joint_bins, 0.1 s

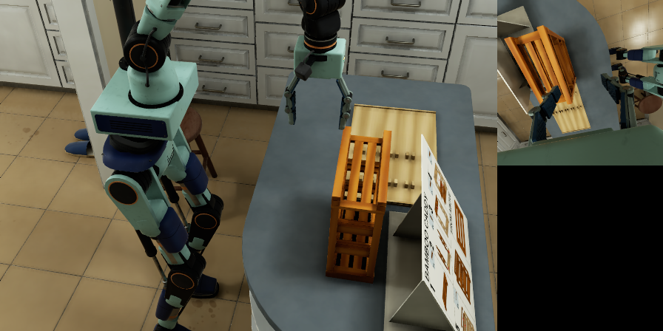R joints -8 28 -49 83 21 78 49, 490 -226 350, 1 0 -100, -100 2 -1, 95. Torso joints 425. Base. Camera 577 -1245 1130, -17 72 -67, 98 20 -4

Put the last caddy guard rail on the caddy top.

118 117 125 139 119 125 133 250 128 128 128 128
